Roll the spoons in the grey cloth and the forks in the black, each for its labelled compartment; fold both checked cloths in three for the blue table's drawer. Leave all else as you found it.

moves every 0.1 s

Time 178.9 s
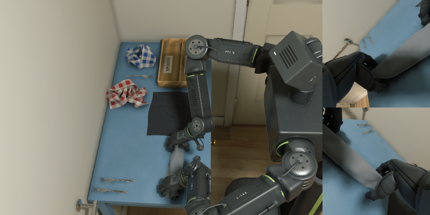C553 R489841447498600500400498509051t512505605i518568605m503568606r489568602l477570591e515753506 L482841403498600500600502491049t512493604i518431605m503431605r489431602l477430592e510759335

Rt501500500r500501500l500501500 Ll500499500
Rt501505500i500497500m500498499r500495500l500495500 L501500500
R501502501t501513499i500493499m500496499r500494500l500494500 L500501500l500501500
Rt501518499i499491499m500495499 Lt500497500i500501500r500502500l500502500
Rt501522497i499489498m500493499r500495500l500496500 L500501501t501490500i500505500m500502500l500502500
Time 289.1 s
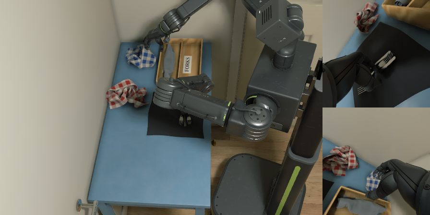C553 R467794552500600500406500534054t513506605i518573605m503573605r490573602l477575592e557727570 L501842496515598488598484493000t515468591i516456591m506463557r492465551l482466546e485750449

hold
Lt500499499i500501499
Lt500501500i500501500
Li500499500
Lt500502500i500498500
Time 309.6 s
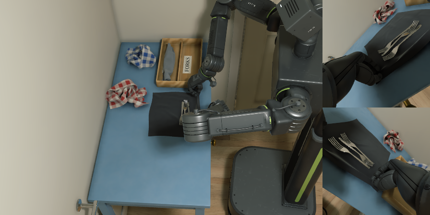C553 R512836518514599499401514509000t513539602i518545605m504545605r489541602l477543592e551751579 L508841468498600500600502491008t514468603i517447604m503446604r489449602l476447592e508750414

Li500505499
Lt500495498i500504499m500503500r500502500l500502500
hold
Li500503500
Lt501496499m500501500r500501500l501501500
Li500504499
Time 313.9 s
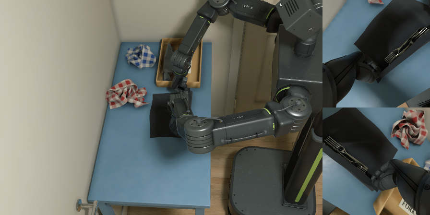C553 R500834519557582495418557507000t513539602i518545605m504545605r489541602l477543592e542748568 L497834468557582495582443493000t513461602i518452605m503455604r489457602l476456592e509747404

R489506501499500491500 L491505500500500491500
R492506500499500493500 L492505500500500493500
R494504500499500495500 L495504500500500495500
R498503500
R499501500500500499500
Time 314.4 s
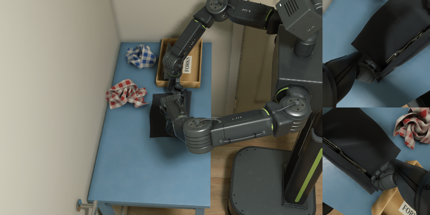C553 R496836519564577494423564506000t513539602i518545605m504545605r489541602l477543592e539752564 L494836468564577495576436493000t513461602i518452605m503455604r489457602l476456592e509751406

hold
Lm500501499
hold
Lt500506503i499499501m500500501r500503500l500503500
Lt500503503i499502501m500502501r500504500l500504500
Lm500503501
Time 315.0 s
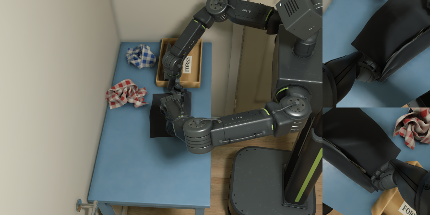C553 R496836519564577494423564506000t513539602i518545605m504545605r489541602l477543592e539753563 L494836468564577495577436493000t512463604i518453605m503455605r489460603l476458592e509751406

R501499501 Lt500498501i500505500m500504500
Lt500496500i500506499m500505500
L501500501i500507498m500505500
Lt501495498i500506498m500503499
Lt502488496i499508497m501504498
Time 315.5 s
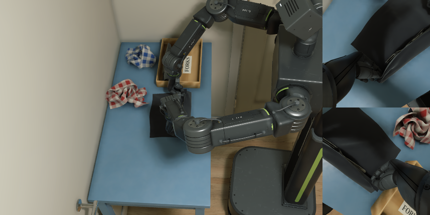C553 R496836519564577494423564506000t513539602i518545605m504545605r489541602l477543592e539753563 L494836468564577495577436493000t512464605i518457606m503459606r489461602l476460592e509751406

L501499500t502482493i499511496m501505497
Lt502481493m501506497
hold
Li497511495
hold
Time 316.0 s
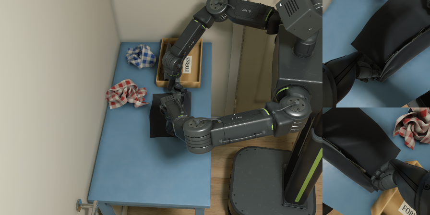C553 R496836519564577494423564506000t513539602i518545605m504545605r489541602l477543592e539753563 L494836468564577495577436493000t512460604i519458606m503459606r489461602l476460592e509751406

hold
hold
Lt503484493
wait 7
Rt501505498i499494498m500498499r500501500l500501500 L500500500
R500500500t500498500i499499499m500501499r500504500l499504500
R500501500500500501500t500491502i500503500m500504500r500509500l499508500 L498499500500500501500
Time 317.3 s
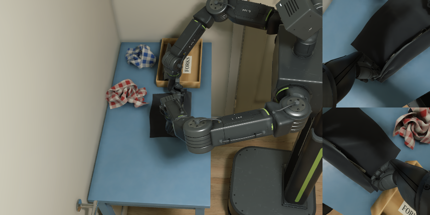C553 R496836519564577494423564506000t513538602i518546605m504545604r490543602l477545592e539753563 L494836468564577495577436493000t512460604i519457606m503459606r489461602l476460592e509751406

R499502500t500490503i500504501r500506500 L497499500
R499502500500500502500t500489502i500506501m500506501r500507500l500508500 L495499500500500502500
R498503500500500502500t500494501 L494499500500500502500
R498503500501500503500t500494500i500505500m500505500r500506500l501506500 L493499500500500503500
R497503500501500503500t500498500i500502500m500502500r500503500l500502500 L493499500500500503500
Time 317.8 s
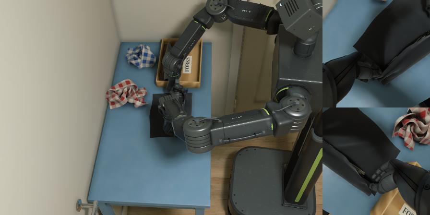C553 R495837519562579495422562507014t513526604i518553605m504553605r489553602l477555592e539753563 L491836469562579495578438493000t512460604i519457606m503459606r489461602l476460592e509751406

R497502500501500504500t500495500i500505500m500505500r500505500l500505500 L493499500500500504500
R497502500500500504500t500498500i500502500m500502500r500503500l500502500 L493499501501500504500t503484494
R497502500501500506500t500496500i500503500m500504500r500504500l500504500 L493499501501500505500t502490496i498508497m500503498r500498500l500498500
R496501501501500509500i500502500 L493498501501500507500t501497499i499504499m500501499r500497500l500497500
R496500501501500513500 L493498500501500509500t501508500i500496500m500494499r500491500l500491500
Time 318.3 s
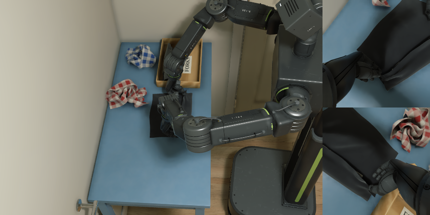C553 R493839519555584496417555507023t512522604i518557605m504557605r489558602l477559592e539753563 L487836469556583495583444493000t512461605i518456606m503458606r489459602l476458592e509751407

R495500501501500517500t500498500i500502500m500501500r500501500l500501500 L494497500501500511500t501503500i499501499m500499499r500497500l500497500
R495500501502500519500r500501500 L494497500501500512500t501507500i500497499m500494500r500494500l500494500
R495500500502500520500m500501500r500501500l500501500 L494497500501500514500t501503500i499500500m500499500r500499500l501499500
R495499499501500518500r500501500 L493497500501500514500t501508500i500494500m500493500r500493500l501493500
R494499500501500516500 L493497500501500514500t500503500i500498500m500498500r500498500l500498500e500493501
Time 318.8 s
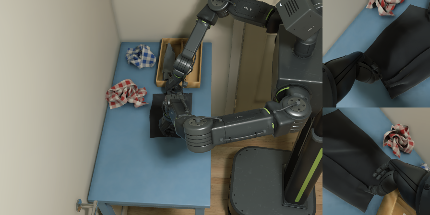C553 R489839520531595498405531508026t512520604i518558605m504558605r489559602l477560592e541750567 L484835469540592496591460492004t513469605i518453606m503452605r489452602l477450592e509748405

R494499500501500513500 L492497500501500513500t500507500i500493500m500493500r500493500l500493500
R493499500501500510500 L491496500501500513500t500502500i500498500m500498500r500498500l500498500
R493499501500500508500 L491495500502500513500t500507500i500493500m500493500r500493500l500494500
R492499501500500506500 L490494499502500513500t500502500i500498500m500499500r500499500l500498500
R492499501500500506500 L490494499501500512500t500507500i500493500m500494500r500494500l500493500
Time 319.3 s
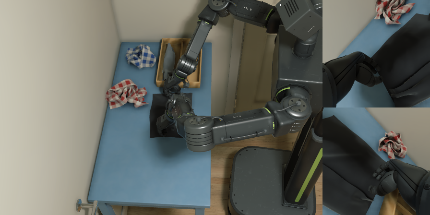C553 R485839520518598498402518508026t512520604i518558605m504559605r489559602l477560592e542751568 L479834469522598498597478491016t513475605i518446605m503446605r489446602l477444592e509746404

R491499501501500506500t500499500i500501500m500501500r500501500l500501500 L490494500501500511500t500502500i500498500m500499500r500499500l500498500
R490497501501500506500 L490494500501500510500t500505500i500495500m500495500r500494500l500495500
R489494500501500506500t500498500i500502500r500501500l500502500 L490494501501500509500t500501500i500499500m500498500r500498500l500499500
R487489499501500507500m500501500e499496498 L490494500501500509500t500504500i500497500m500496500r500496500l500496500
R486484499500500508500m500501500r500501500e497493497 L490494500501500508500t500502500i500499500m500498500r500499500l500499500
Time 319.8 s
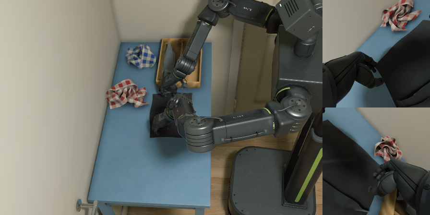C553 R480837520509600500401509509029t512519604i518560606m504560605r489560602l476562592e542751568 L474831469508600500599492491026t512480605i518441606m503441605r489441602l477439592e509746404

R486481499500500508500e499492499 L491495499500500507500t500503500i500497500m500497500r500498500l500497500
R487481499500500507500t500499500i500501500m500502500r500502500l500501500 L492495499500500506500i500498500m500499500
R490484499501500505500m500501500r500501500 L494497500500500505500t500502500i500498500m500498500r500498500
R493488500501500504500 L496497500501500504500
R496493500
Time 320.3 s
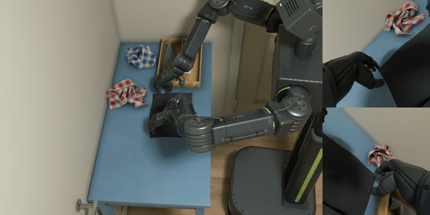C553 R475830520501600500400501508031t512518604i518561606m504561605r489562602l476563592e542748568 L470830469500600500600500491031t512482605i518439606m503438605r489438602l476437592e509746404

R499496500
hold
hold
hold
R497503500t501499500 L498503500l500499500
R493506500i500501500m500501500r500501500l501501500 L495506501t500501500i500499500r500499500
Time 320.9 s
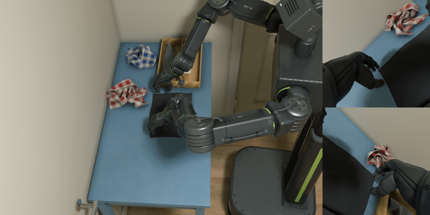C553 R474830520500600500400500509031t512518604i518561606m504561605r489562602l476563592e542748568 L470830469500600500600500491032t512483605i518439606m503438605r489438602l476437592e509746403

R487511501 L492511501
R484515501t500499500 L490514502
R484516502l500501500 L490516501
R487516501 L492516501
R493514501 L495515500e499517506
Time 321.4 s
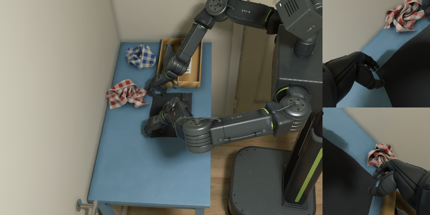C553 R468837521501600500400501508033t513517604i518562606m504562605r489563602l477565592e539753563 L466837470500600500600500491033t512483605i518438606m503438605r489437602l476436592e509751406

R497512500 L499513501e500516503
R500511500 L500511500e500515503
R501510500 L501510500e500511503
R501508500 L501507500e500508503
R501506500 L501505500
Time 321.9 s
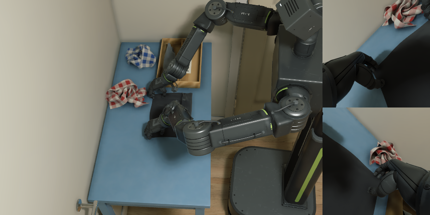C553 R467841521500600500400500508033t513517604i518562605m504562605r489563602l477565592e538756562 L465841470500600500600500491033t512483605i518438606m503438605r489437602l476436592e509756407

L501503500
Ri499501500 Lm500499500
hold
Lt501501500m501499500
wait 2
Rt500503500i500499500r500495500l500495500 Lt501497500i500502500m500501500r500505500l500504500
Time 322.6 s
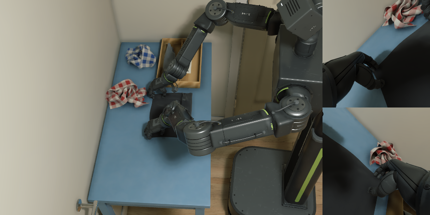C553 R467841520500600500400500508033t513517604i517562605m504562605r489563602l477565592e538757561 L465841470500600501600500491033t512484604i518438605m504438605r489437602l476436592e509756407

Rt501511498i500494499m500497499r500494500l500494500 Lt501488498i500506499m500503500r500506500l500505500
R502503500t502519496i500490498m500495499 L502502500t502481496i500510498m500505499
Rt502519495i500489498m500494499r500497500l500497500 Lt502480495i499511498m500505499r500503500l501503500
Rt501514496i500491499m500495500r500497500l500497500 Lt501486496i499509498m500505499r500503500l501504500
R503501500t500505499m500496500r500496500l500496500 Lt500496499i500504499r500504500l500505500
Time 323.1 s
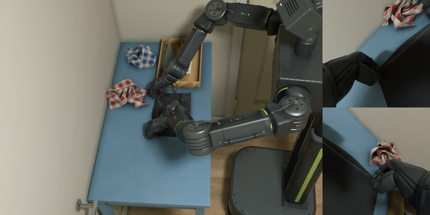C553 R467841520500600500400500509003t515537600i518551603m504555603r489556602l477557592e538757561 L465842470500600501600500491004t514463600i517449603m504444603r489444602l477443592e509756407

Rt499498502i500499501r500496500l500495500 Lt499503502i500501501m500502501r500505500l500505500
Rt499494503m500499501r500496500l500495500 Lt499506502i500499501r500503500l500502500
Rt499494503r500496500l500496500 Lt499508503i500497501m500499501r500499500l500499500
Rt499495502i500502501l500498500 L502501499t499510503i500495501m499499501r500497500l500497500
Rt499495502i500503501m500501501r500501500l500502500 Li501495502
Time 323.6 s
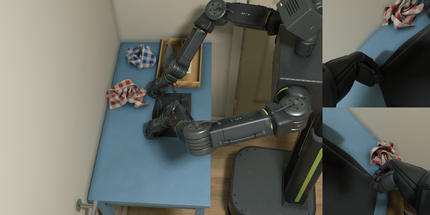C553 R467841520500600500400500509008t513531603i518550604m504553604r489550602l477552592e538757561 L465841470500600501600500491013t513472603i517447604m503445604r489446603l477444592e509756407

R502502500t499494501m500500501r500503500l500504500 Lt500504501m500498501r500501500l500501500
Rt499494501i500504501 Lt501494499i500502500m500501500r500504500l500504500
R502502500t500494501i500504501 L501502500t501485495i500506498m500503499
Ri500504501m500500501 Lt502481493i499509497m500505498
Rt500499501i500503501m500501501r500497500l500496500 Lm500504499r500502500l500502500
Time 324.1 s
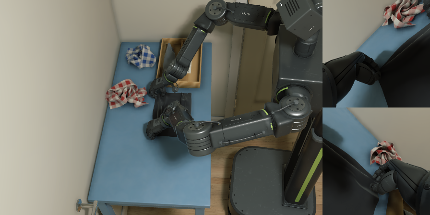C553 R467841520500600500400500509014t513526604i517552605m504553605r489553602l477555592e538757562 L466842470500600501600500491000t514462600i517451604m503448603r489449603l477448592e509756407

Rt501507499i500498500m500499500r500496500l500495500 L502501500t501492497
Rt502515495i500494498m500497499 Lt501492497i500506498
Rt502520492i500490497m500495498r500497500 Lt501492497m500502500r500501500
R502502500t501515494l500498500 Li500507498m500502500r500502500l500501500
Rt501508497 Lt501495498i500506498m500501500l500502500
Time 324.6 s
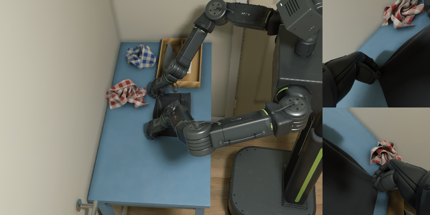C553 R468841520500600500400500509000t514539601i518548604m504549603r489548602l477550592e538757562 L466841470500600501600500491000t514461600i517450604m503451604r489451603l476449592e509756406

Rt501508497m500498500r500499500 Lt501492497i500508498m500502500
Rt501509496i499493498r500498500l500499500 Lt501491497r500501500
Ri499492498m500498500l500498500 Lt501491496
Rt501509496 L502501500t501490496i499509497m500502499r500502500l501501500
R502502500t501510496m500498500r500499500 Li499510497l501502500
Ri500491497r500499500
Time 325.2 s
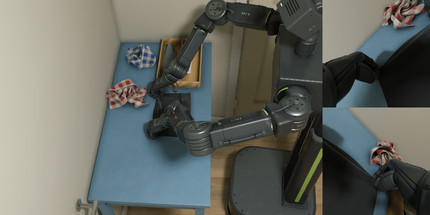C553 R468841520500600500400500509000t513539601i517548604m504547604r489546602l476547592e538757562 L466841470500600501600500491000t514460601i517450605m503452603r489454603l477452592e509756406

Rm500498499l501499500
Rt501511495m500497499r500498500 L502502499t501489495m500502500r500501500
R502502500i499490497l500499500
Rl500499500 Li500511496
Ll500501500
Rl500499500 Lm501502499
Rt502512494i500490496 L501502500
Rr500499500
hold
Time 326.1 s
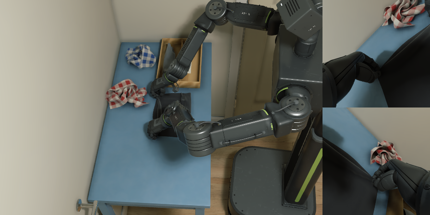C553 R468841520500600500400500509000t514539601i518548605m503546604r489543602l477545592e538757562 L466841470500600501600501491000t514460601i519450605m504453604r489455603l477454592e509756406

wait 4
R502500500 L502500500
R503498500 L502497500
R504493500 L503493500
R505489500 L504489499i498511496
R505485500 L506485499
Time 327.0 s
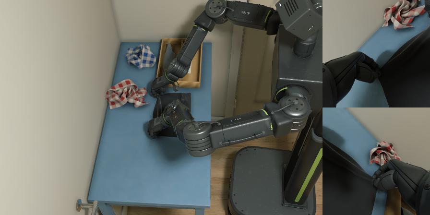C553 R469839520500600500400500509000t514539601i518548605m503545604r489543602l477545592e539755563 L467839470500600500600500491000t514459601i518450605m504453604r489455603l477454592e509755405

R506485500 L506485499
R504487499m500498499 L505487500r500501500
R503491499 L503491500
R502495500 L502495500
hold
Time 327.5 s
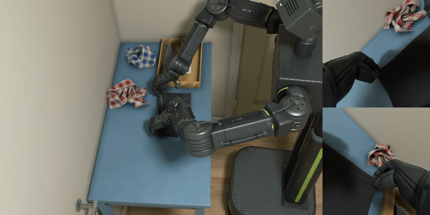C553 R470835520500600500400500508000t514539601i518548605m503545603r489543602l477545592e540752564 L468835470500600500600500491000t513459601i517450605m504453604r489456603l477454592e509753404

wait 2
Rt501512495
hold
R502499500 L501499500
R503496500i499489496 L502496500
R505492500500500501500t501512494l500499500 L504493499
R509486499m500497499 L508488499500500501500
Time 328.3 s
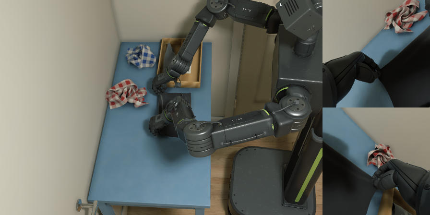C553 R471834520500600500400500508000t514539602i518549605m503545603r489543602l477545592e540751565 L469834469500600500600500491000t513459601i517450605m504453604r489456603l477454592e509752403

R512482499 L511485499e500490496
R516478498500500502500 L514481499500500502500e501487497
R518475499 L516480499500500502500
R520476498500500502500 L517479499
R520478499 L519482499500500502500
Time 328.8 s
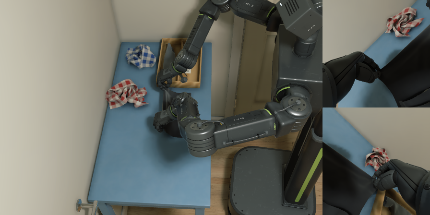C553 R477824520497600500400497509000t514539602i518549605m503545604r489543602l477544592e543746570 L474826469497600501600503491000t513459601i517450605m504453604r489456603l477454592e510747401

R522482498500500502500 L520483499
R524484498500500502500 L522486499500500502500
R528486498500500502500 L525487499500500502500
R530487498500500502500 L528489498500500502500
R532489499 L529491498500500502500e501495499
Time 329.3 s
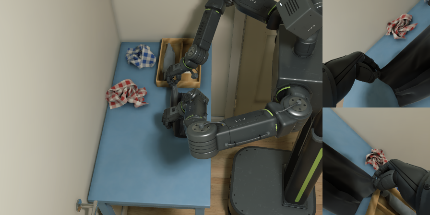C553 R488818519494600500401494509000t514539602i518549605m503545604r489543602l477544592e548743576 L484820469494600501599506491000t513459601i517450605m504453604r489456603l477454592e511745398

R533493498500500501500e511495511 L530493498
R534498498e509498508 L531498498
R534502498e507500507 L531501498e499496506
R536507497 L532506498499500498500e497493510
R536510497 L532509498e496490516
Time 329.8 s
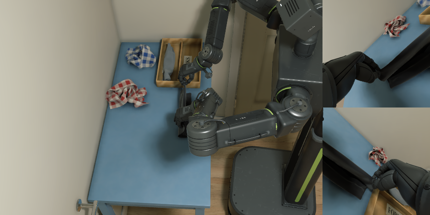C553 R502818518493600500401493509000t514539602i518549605m503545604r489543602l477544592e553742580 L497820468494600501599506491000t513459601i517450605m504453604r489456603l477454592e511743399

R534513497 L530511498499500497500e496491516
R530514497 L527513498e496498515
R525516498 L522514498500500497500e497504510
R521518498 L519516498
R518522498 L516518499500500498500
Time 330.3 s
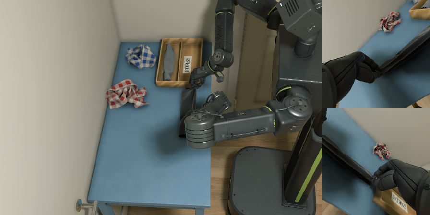C553 R513825518493600500401493509000t514539602i518549605m503545604r489543602l477544592e554747582 L507826467497600501600503491000t513459601i517450605m504453604r489456603l477454592e509743404

R516524499 L514520499500500498500
R515525499 L512521499500500498500
R513523498e495513495 L511520499500500498500
R510519496e483494484 L509516499e498511503
R507513498e473473473 L507511499500500499500e498508505
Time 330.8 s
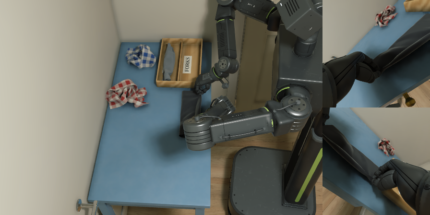C553 R518835517493600500401493509000t514539602i518549605m503545604r489543602l477544592e552753580 L511834467500600500600500491000t513459601i517450605m504453604r489456603l477454592e509750407

R503507501e476469474 L504506499
Re486479483
hold
hold
hold
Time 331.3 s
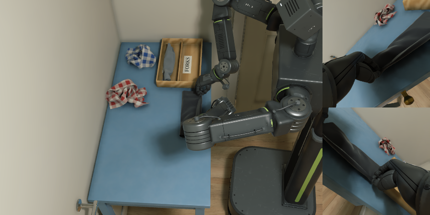C553 R519836517493600500401493509000t514539602i518549605m503545604r489543602l477544592e546745573 L512836467500600500600500491000t513459601i517450605m504453604r489456603l477454592e508751408

R501499500501500500500
hold
hold
hold
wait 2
R501502499500500497500e502503503 L501502500
